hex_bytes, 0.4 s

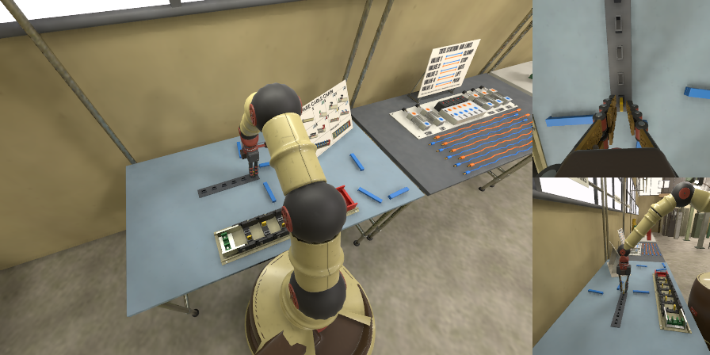R -68 859 663, 0 100 0, -37 0 93, 20. Base. Camera 1732, 0 81 59, 100 0 0

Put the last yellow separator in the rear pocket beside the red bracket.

800800800800800800FFF800800800
